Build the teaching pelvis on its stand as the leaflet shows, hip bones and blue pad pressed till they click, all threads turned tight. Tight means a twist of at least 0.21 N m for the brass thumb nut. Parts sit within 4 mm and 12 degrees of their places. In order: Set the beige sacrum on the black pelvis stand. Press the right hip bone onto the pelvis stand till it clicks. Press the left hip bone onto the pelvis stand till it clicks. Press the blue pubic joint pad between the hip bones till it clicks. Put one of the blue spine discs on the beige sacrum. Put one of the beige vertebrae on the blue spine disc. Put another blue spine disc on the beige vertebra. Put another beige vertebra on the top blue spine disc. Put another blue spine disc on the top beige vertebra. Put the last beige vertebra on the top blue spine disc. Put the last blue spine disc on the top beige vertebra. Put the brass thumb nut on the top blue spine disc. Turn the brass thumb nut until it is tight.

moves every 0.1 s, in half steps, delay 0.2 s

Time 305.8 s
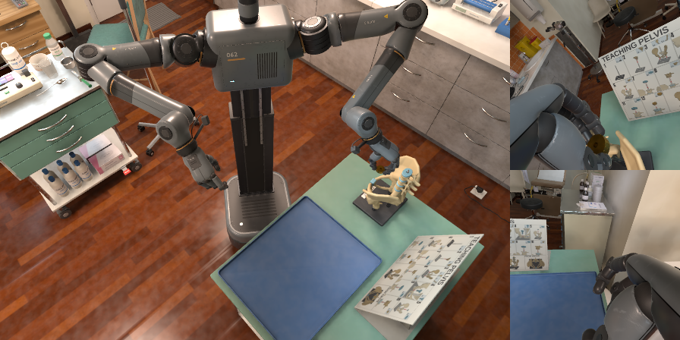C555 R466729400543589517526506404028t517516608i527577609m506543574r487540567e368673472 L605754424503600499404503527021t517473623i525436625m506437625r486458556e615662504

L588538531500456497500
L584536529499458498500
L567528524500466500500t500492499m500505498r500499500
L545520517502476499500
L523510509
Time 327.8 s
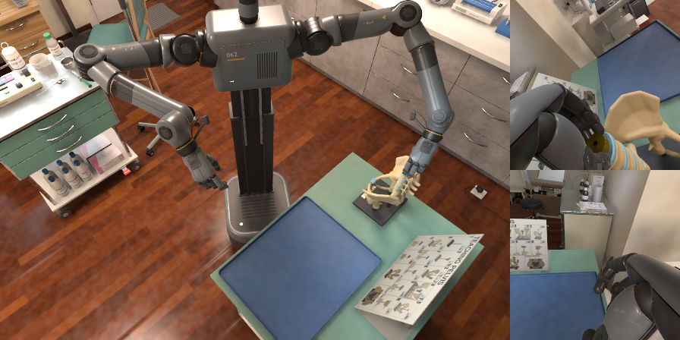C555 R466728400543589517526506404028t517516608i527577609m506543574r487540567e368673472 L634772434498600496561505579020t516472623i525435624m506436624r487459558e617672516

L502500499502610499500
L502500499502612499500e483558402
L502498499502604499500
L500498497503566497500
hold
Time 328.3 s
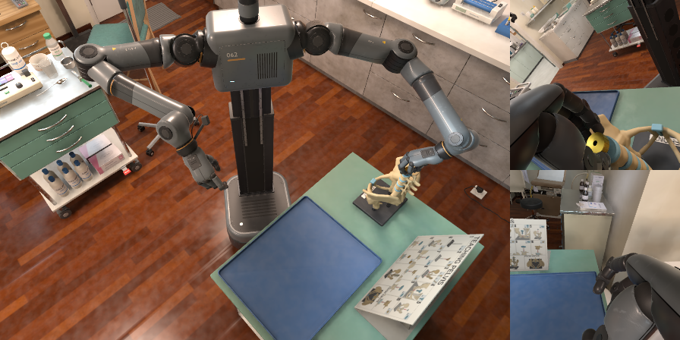C555 R466729400543589517526506404028t517516608i527577609m506543574r487540567e368673472 L634772433496600498598504479020t517472623i525434624m506436624r487458557e615697495

L501498502
hold
hold
L500498500500500500500e498510504
Le496524508
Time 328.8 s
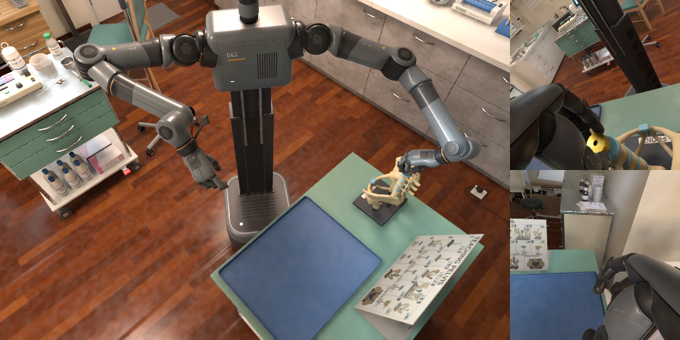C555 R466728400543589517526506404028t517516608i527577609m506543574r487540567e368673472 L634772433497600500595503469020t517472623i525434624m506436624r487458557e614698493

L500500500e494532508
Le491536505
Lt501491498i500505499m500505498r500499499e488538505
Le487538503
Le486538499
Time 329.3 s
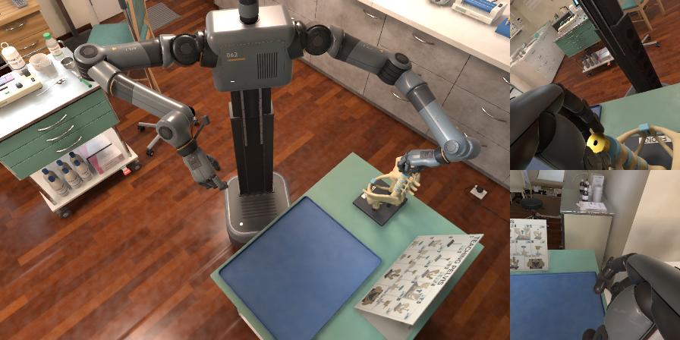C555 R466728400543589517526506404028t517516608i527577609m506543574r487540567e368673472 L634772433497600499595503469020t517472623i525434624m506436625r487458557e613704494

Le483538496
Lt500493499i500504499m500504499e482534494
L500500500500498500500t500498500i500501500m500501500
L500500500500494500500t500501500i500499500m500499500
L500500500500480500500t500501500m500499500
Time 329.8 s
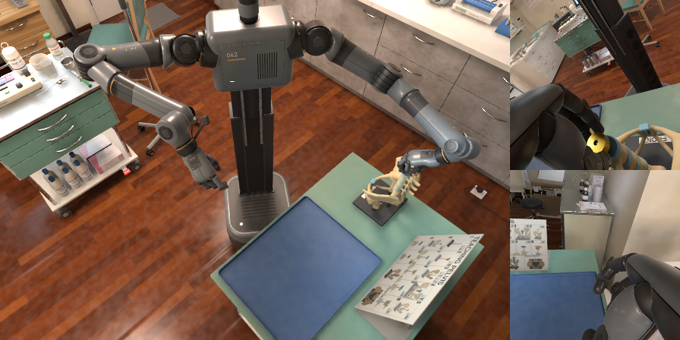C555 R466728400543589517526506404028t517516608i527577609m506543574r487540567e368673472 L634772433496600499595503470021t517472624i525434625m506436625r486457556e609715494

L500500500500462500500t500502500i500498500m500498500
L498502501500434500500t500502500i500497500m500497500e509508560
L497502503500410500500t500505500i501495500m500493500r500501502
L498500504500398500500r500501505
L498500504499394498500i500498500r500501505
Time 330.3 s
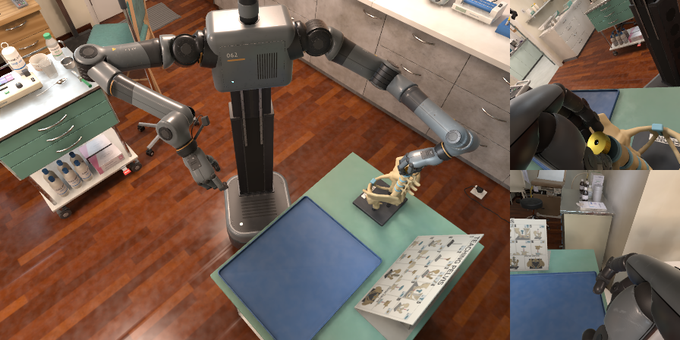C555 R466729400543589517526506404028t517516608i527577609m506543574r487540567e368673472 L634772433497600498598503518029t517476624i526430625m506431625r486457557e610717506

L497500503499394498500r500501505
L496500501498392501500r500501505
L496502501498394501500r500501504
L496502501499394498500r500501503e453526581
L497502500499394498500
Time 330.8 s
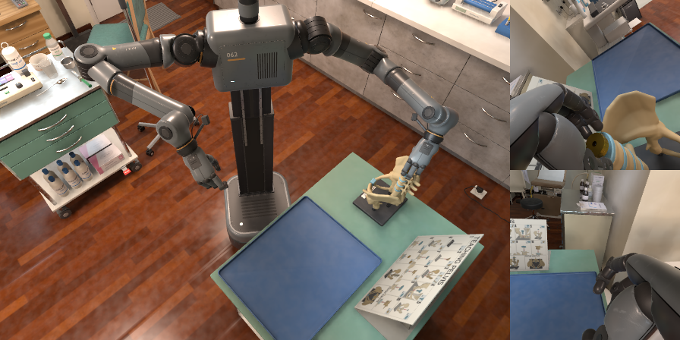C555 R466728400543589517526506404028t517516608i527577609m506543574r487540567e368673472 L634772434499600496539504592035t517478624i526428625m506427625r487459565e603723535

L496500498499394498500r500500501e440552534
L495500497499394498500
L495498494497394497500
L495498494500394497500
L495500494500394497500
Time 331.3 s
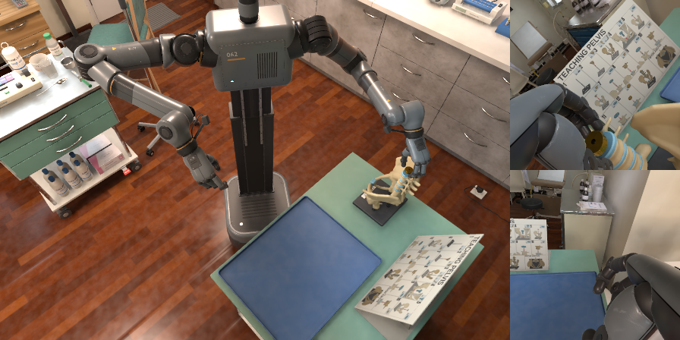C555 R466728400543589517526506404028t517516608i527577609m506543574r487540567e368673472 L634772434501600495444504583035t517479624i526428625m506427625r487460566e588737540

L498500494500394497500
L498498494502400499500
L496498495502424499500
L496500498503454497500
L497500500503478500500
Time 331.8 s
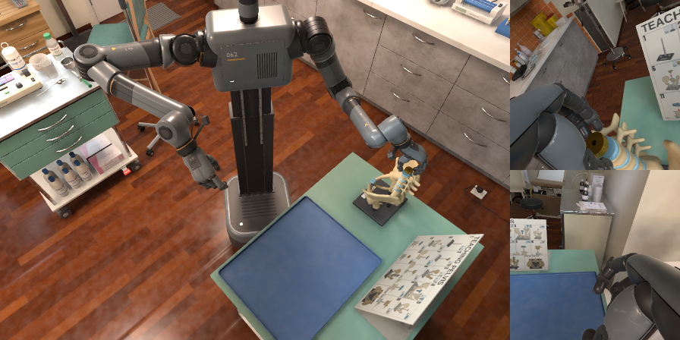C555 R465729400543589517526506404028t517516608i527577609m506543574r487540567e368673472 L633772433503600497400504508035t517479624i526428625m506427625r487460567e576750519

hold
hold
hold
L502500499502500499500t500497500i500503500m500504500
Lt500495500i500505500m500506500
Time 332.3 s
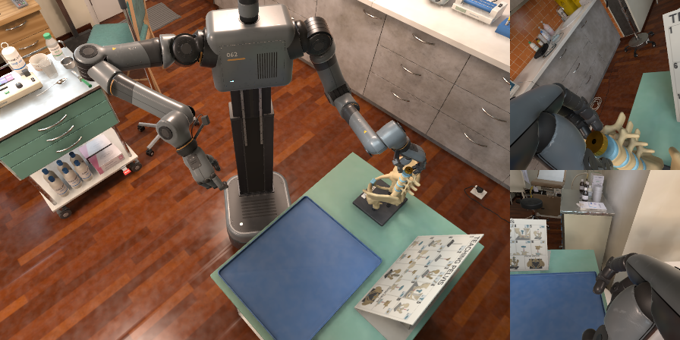C555 R466728400543589517526506404028t517516608i527577609m506543574r487540567e368673472 L633772434503600498400503498035t517479624i526428625m506427625r487460567e575750516

L502500499t500495500i500505500
Lt500496500i500505500m500506500
Lt500496500i500505500m500500499
L498500501500502500500t500496500i500501500
L497502500500510500500t500500499i500501500m500503499
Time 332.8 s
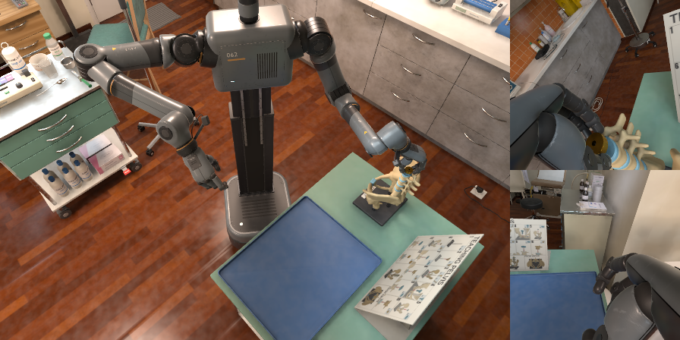C555 R466729400543589517526506404028t517516608i527577609m506543574r487540567e368673472 L634772434504600499400504498023t517473624i525434625m506433625r487460567e575750515

L497502500500524500500t500496499i500504499m500506499r500500499
L500502503500556500500t501492498i499507498m500508498r500500497
L500502503500590503500t501491498e530472589
L500502503500606503500t501490497r500500497
L500502503498608501500r500500497
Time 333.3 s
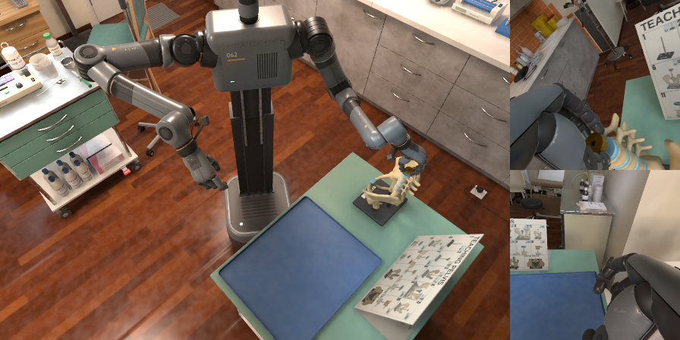C555 R466729400543589517526506404028t517516608i527577609m506543574r487540567e368673472 L634772434503600498407504537020t517471623i525435625m506434624r487460564e579747527

L498502501498608501500
L500502500498608501500r500500497
L500502500500610503500
L503502500500608503500r500500497
L502502499500608503500e559448458
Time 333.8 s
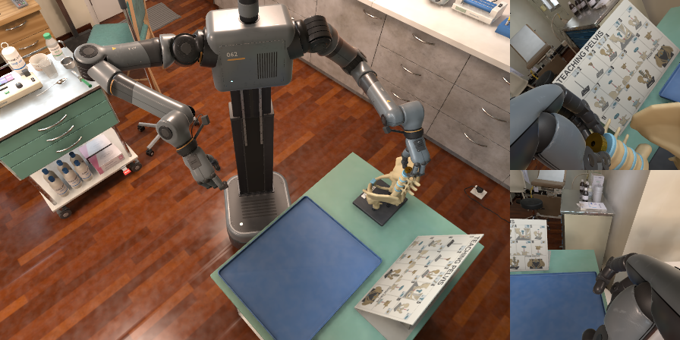C555 R466728400543589517526506404028t517516608i527577609m506543574r487540567e368673472 L633772434502600496483504598020t517471623i525435624m506435624r487459560e596729542

L503500497500608503500
L502500496498610504500t500490498r500499499
L502500496498610504500
L503500495500608503500
L503500495501608502500t499489497m500503499r500499499
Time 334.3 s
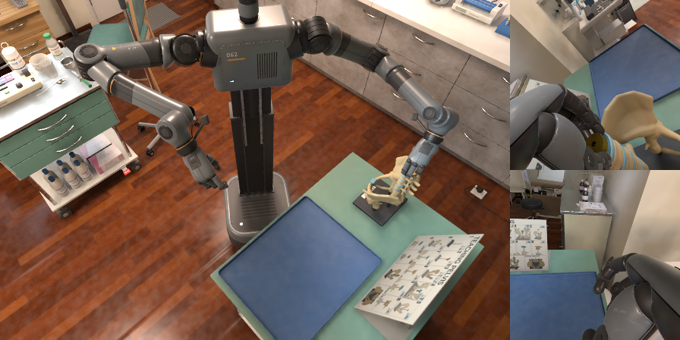C555 R466728400543589517526506404028t517516608i527577609m506543574r487540567e368673472 L634772434498600496574504567020t518472623i525436624m506436624r487459558e608719524

L501498494501608502500
L502498493501600502500e502462399
L501496494500564500500
L502496496
hold
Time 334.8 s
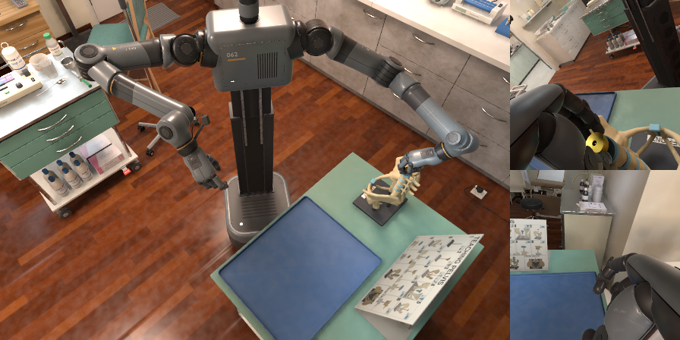C555 R466728400543589517526506404028t517516608i527577609m506543574r487540567e368673472 L634772434496600499599503486020t518471623i525434625m506435624r487458557e611712498

hold
Lt498493498i500505499m500504499e504488499
L500498497502494499500t500498500i500502500m500501500
L499498498502480499500t500501500i500499500m500499500e510484518
L499498498500462500500t500501500i500499500m500499500
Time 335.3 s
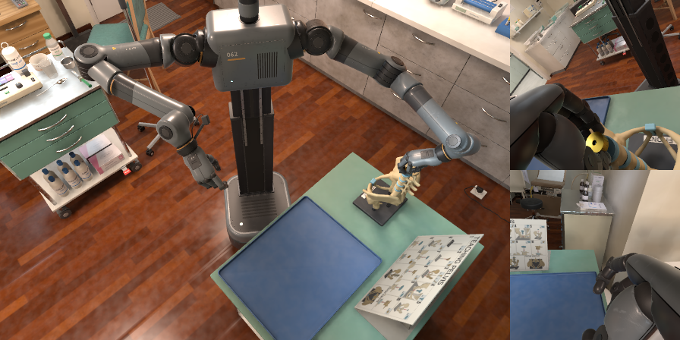C555 R466728400543589517526506404028t517516608i527577609m506543574r487540567e368673472 L634772434497600499599503487021t518471623i525434625m506434625r487458557e612710498

L499500498500430500500t500501500i500498500m500498500
L498502501499402498500t500502500i500498500m500497500
L498500504499388498500t500503500i500496500m500496500e502494624
L497498505500386500500t501503500
L497500503500392500500m500497500
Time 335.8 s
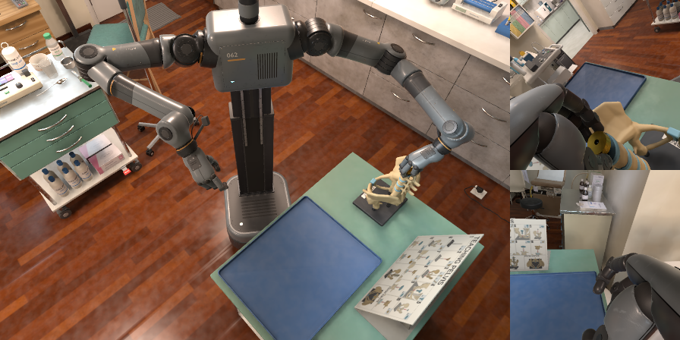C555 R466729400543589517526506404028t517516608i527577609m506543574r487540567e368673472 L634772433498600497584503554028t518475623i526431625m506431624r487458557e614708519

L498500501499400498500t500501500i500498500r500501503
L500500500499410498500t499501500r500501505
L499502498499422498500m500499500r500501505
L499502498499430498500t499501500r500501506e488494539
L497500500499430498500r500501505
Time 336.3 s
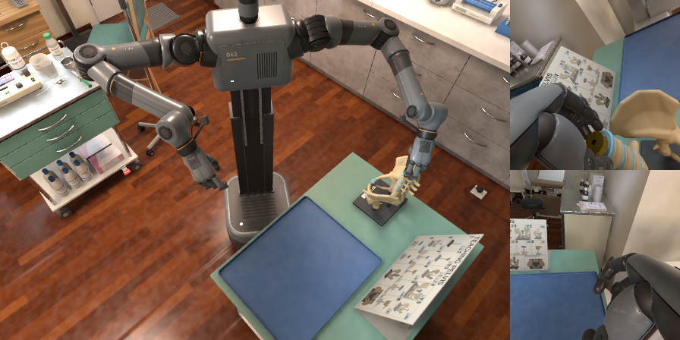C555 R465729400543589517526506404028t517516608i527577609m506543574r487540567e368673472 L634772434500600497511503599033t518478623i526428625m506428624r487459561e612699540

L497498500497424497500e462580529
L497498500497420497500t500501500r500500502
L497500497497410497500
L499500496500398497500
L501498494500388497500
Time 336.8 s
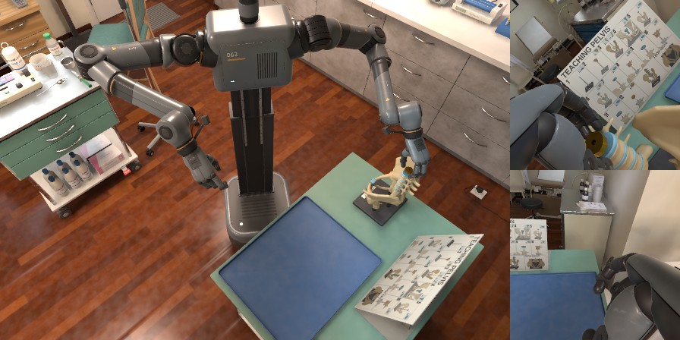C555 R466728400543589517526506404028t517516608i527577609m506543574r487540567e368673472 L633772434501600496442504582035t517478623i526427625m506428624r487460566e602718545

L502498496500384497500e472578411
L500498497502404496500
L499498498502436496500
L498498501502466499500
L498498501502486499500
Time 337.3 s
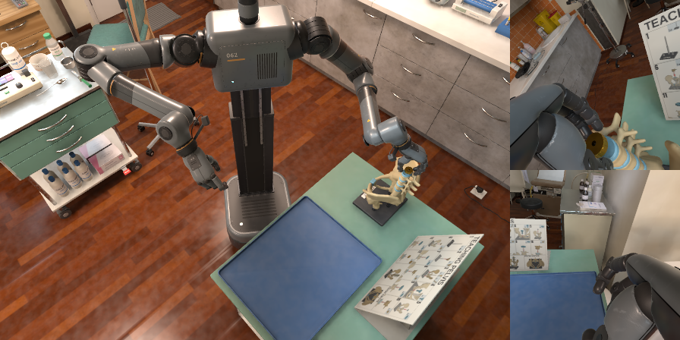C555 R466729400543589517526506404028t517516608i527577609m506543574r487540567e368673472 L633772433504600498400504507035t517479623i526427625m506428624r487460566e595736527

hold
L500500500
hold
hold
L500500500501500502500t500498500i500504499m500503500
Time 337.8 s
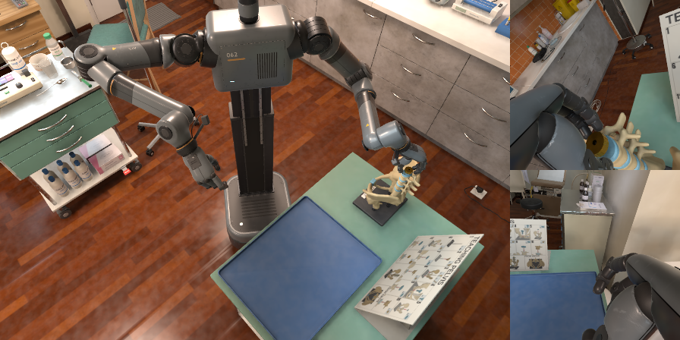C555 R466728400543589517526506404028t517516608i527577609m506543574r487540567e368673472 L633772433504600498400504501035t517479623i526427625m506428624r487460566e594737525

L501500502t500496500i499506499m500505500
hold
Lt500496500i500504500m500505500
Lt500497500i500503500m500505500
L500500500500502500500t500497500i500498500m500505500
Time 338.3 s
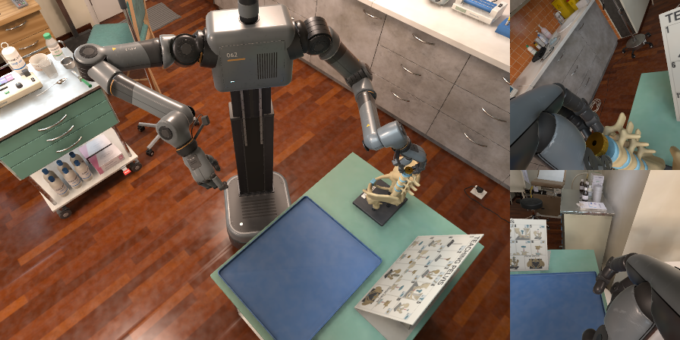C555 R466728400543589517526506404028t517516608i527577609m506543574r487540567e368673472 L634772434503600499400503501026t517475623i525433624m506433625r487460566e594737524

L498500501498510501500t500497500m500499500
L498500501498522501500t500499500i500501500m500501499
L498500501500556500500t500495499i500504500m500504498r500500498e516466557
L501502502500590500500t500496499r500500497
L500502503498606501500t500497499
